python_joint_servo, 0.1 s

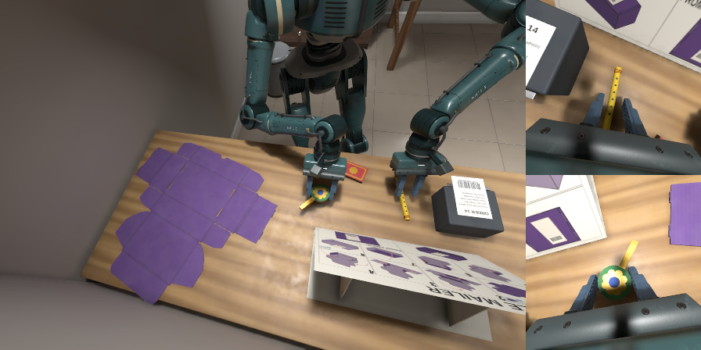R joints 24 22 -30 109 8 -103 58, 491 -215 51, 41 -21 -89, -47 -88 -1, 55. L joints 85 18 -110 86 59 -53 66, 555 22 42, 44 -15 -89, -30 -96 1, 32. Torso joints 419. Base. Camera 750 -366 726, -48 0 -88, 24 96 -13
right.servo_j([0.417, 0.383, -0.521, 1.907, 0.146, -1.803, 1.012])
right.gripper.move(0.055)
left.servo_j([1.477, 0.314, -1.917, 1.504, 1.036, -0.932, 1.153])
left.gripper.move(0.032)
torso.move(0.419)
base.move(0.000, 0.000, 0.000)

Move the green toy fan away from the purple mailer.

right.servo_j([0.491, 0.279, -0.583, 1.801, 0.093, -1.806, 1.035])
right.gripper.move(0.051)
left.servo_j([1.564, 0.351, -1.839, 1.490, 1.292, -1.049, 0.971])
left.gripper.move(0.045)
